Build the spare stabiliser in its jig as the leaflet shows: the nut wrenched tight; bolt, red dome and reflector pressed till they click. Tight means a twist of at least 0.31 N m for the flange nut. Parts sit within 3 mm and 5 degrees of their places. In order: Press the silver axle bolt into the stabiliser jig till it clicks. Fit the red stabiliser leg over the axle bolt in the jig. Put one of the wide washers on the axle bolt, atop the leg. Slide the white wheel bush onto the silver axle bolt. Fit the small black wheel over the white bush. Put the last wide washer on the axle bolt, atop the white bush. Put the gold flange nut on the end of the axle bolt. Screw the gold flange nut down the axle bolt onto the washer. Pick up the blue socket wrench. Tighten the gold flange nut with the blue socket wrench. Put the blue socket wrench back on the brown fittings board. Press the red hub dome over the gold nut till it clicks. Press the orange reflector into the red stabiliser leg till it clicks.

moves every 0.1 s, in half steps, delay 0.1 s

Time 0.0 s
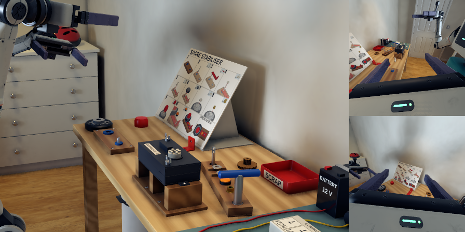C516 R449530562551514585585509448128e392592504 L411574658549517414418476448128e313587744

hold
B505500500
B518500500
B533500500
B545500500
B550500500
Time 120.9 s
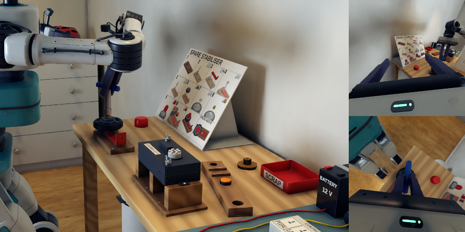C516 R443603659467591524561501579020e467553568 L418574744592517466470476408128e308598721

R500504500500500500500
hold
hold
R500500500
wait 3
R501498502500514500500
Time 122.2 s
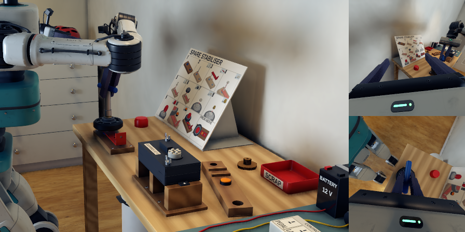C516 R443604659474591532577500563020e467553563 L418574744592517466470476408128e308598721

R501498502500534500500
R503498501501534502500
R503498501501534502500
R502498499500534500500
R502498499500536500500
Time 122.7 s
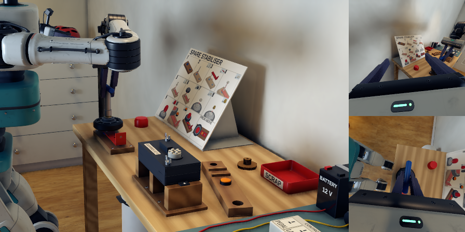C516 R444604659485591538593500537020e466551560 L418574744592517466470476408128e308598721

R502500499500536500500
R502500499500534500500
R502500499500534500500
R502500499500536500500
R504500499500538500500
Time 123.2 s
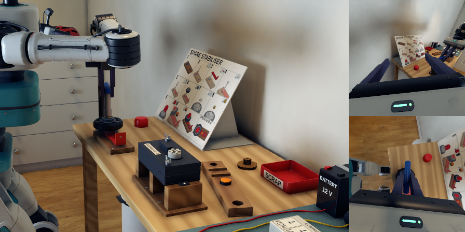C516 R444604660497591541600500507020e466549560 L418574744592517466470476408128e308598721

R504500499500538500500
R501500497500536500500
R501500497500528500500
R501500497500520500500
R501500497498518501500
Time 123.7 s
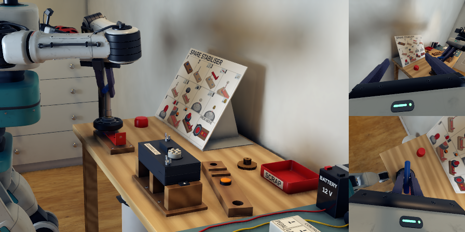C516 R445604660508591541598500480020e467547562 L418574744592517466470476408128e308598721

R501500497498518501500
R501500497500518500500
R501500497500516500500
R501500497500512500500
hold
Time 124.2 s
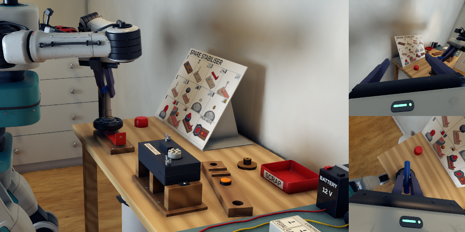C516 R445604659512591539595500470020e467546564 L418574744592517466470476408128e308598721

hold
R499500498500498500500
R499498498500488500500
R499496498500488500500
R500492500498492501500e499488498
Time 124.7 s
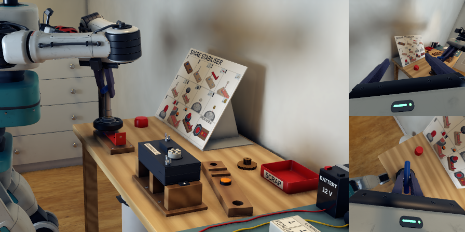C516 R445604659510591540597501474020e467547563 L418574744592517466470476408128e308598721

R500486500
R500478500
R501468497
R506460494
R521458474500506500500
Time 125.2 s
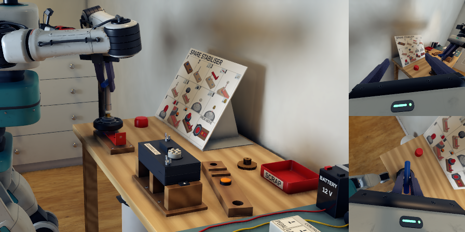C516 R445597659509591540597500476020e466542562 L418574744592517466470476408128e308598721

R542460453500512500500
R562472430500516500500
R577488412500520500500
R581494407500522500500
R581496407499522498500
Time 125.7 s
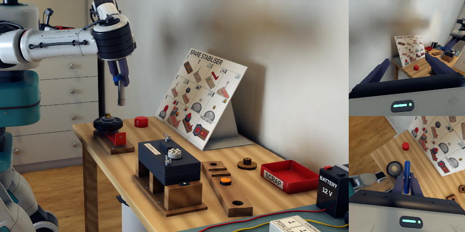C516 R460590641515591539593501463020e463541545 L418574744592517466470476408128e308598721

R582498409497522499500e460504416
R582502409498524501500
R581504407500524500500
R581506407499524498500
R581506407497524499500
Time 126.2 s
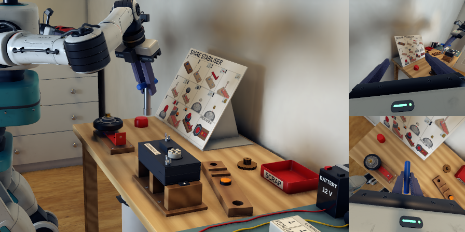C516 R485591612524591534581501441020e449545519 L418574744592517466470476408128e308598721

R581506405498524501500
R578506403500526500500
R576508402499526498500
R571508400499524498500e468498472
R568510398499524498500
